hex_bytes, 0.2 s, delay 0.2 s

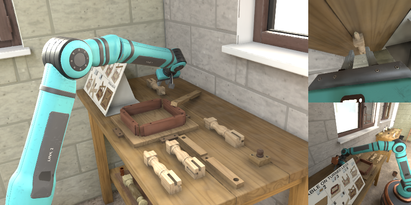R 11 497 1442, -26 69 67, -93 0 -36, 35. Base. Camera 570, -3 39 92, 100 7 0

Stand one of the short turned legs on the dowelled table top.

8987F6891800800800AFA800800800
